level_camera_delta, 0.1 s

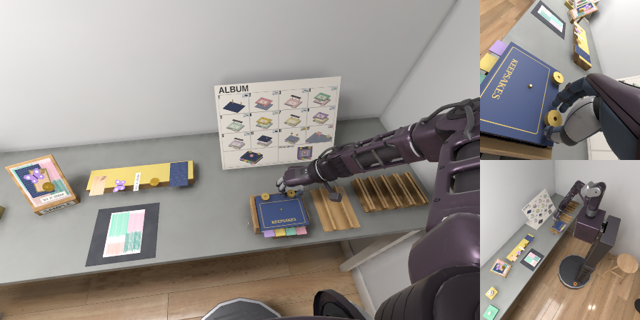R 153 643 344, -1 100 2, -98 -1 19, 28, tips 13 19 105, 20 59 105, 5 60 106, -8 34 54, -18 33 50. Base. Camera 1576, 0 81 59, 100 0 0

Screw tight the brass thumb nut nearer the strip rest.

R502501499499441499499t500501500i500499500r500500500l500500500 B500500500
